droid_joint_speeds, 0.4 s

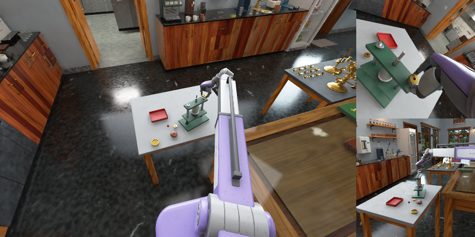R joints 23 90 234 33 -72 -65, 789 -200 236, 0 0 -100, 80 60 0, 6, tips 15 27 122, 15 65 123, 7 32 77, -8 29 69, -17 30 60. Torso joints 703. Base. Head -12 49. Camera 33 154 920, 64 -14 -76, -21 -98 0

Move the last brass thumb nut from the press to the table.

[0.00, 0.01, 0.000, 0.00, -0.01, 0.01, 1.00, 0.002, 0.000, -0.001, 0.000, 0.000, 0.000, 0.000, 0.000, -0.009, 0.000, -0.002, -0.006, -0.002, 0.003, -0.007, 0.000, 0.000, 0.000, 0.000, 0.00, 0.00]
